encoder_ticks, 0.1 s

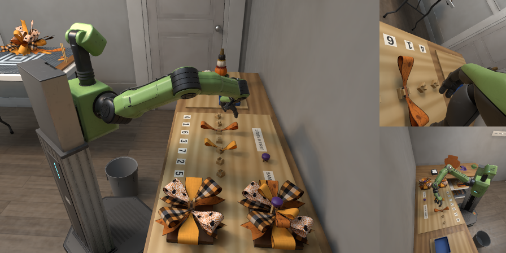R joints -27 127 86 47 63, 543 -386 965, 41 -4 -91, 24 97 6, 56, tips 15 11 124, 24 82 125, 6 83 125, -10 40 66. Torso joints 531. Base. Camera -384 -1021 1593, 60 59 -54, 70 -71 0
1744,3490,3026,2584,2761,56,15,11,124,24,82,125,6,83,125,-10,40,66,531,0,0,2048

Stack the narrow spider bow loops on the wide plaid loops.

1751,3488,3058,2485,2842,57,15,11,124,24,83,125,6,82,125,-10,40,66,531,0,0,2048
